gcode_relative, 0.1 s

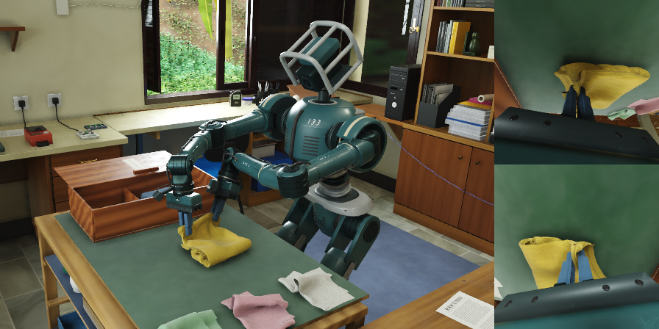R 582 20 76, -2 13 -99, 27 -95 -13, 8. L 459 -19 77, 49 21 -84, -15 98 16, 4. Base. Camera 1239 1235 764, -55 -77 -32, -82 58 3

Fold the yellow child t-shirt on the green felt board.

T1 G91 G1 X0.0 Y-0.1 Z-4.6 A0.0 B0.0 C-0.2 S7.9
T2 G91 G1 X-1.1 Y-0.8 Z-5.1 A0.0 B0.0 C0.0 S1.8
